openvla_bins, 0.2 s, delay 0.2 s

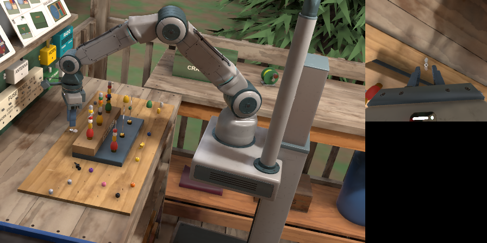R -394 -4 1564, -13 87 48, -41 -49 77, 30. Base. Camera 865, 14 -87 -48

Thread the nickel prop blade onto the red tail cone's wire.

128 130 129 127 133 130 69 128 128 128
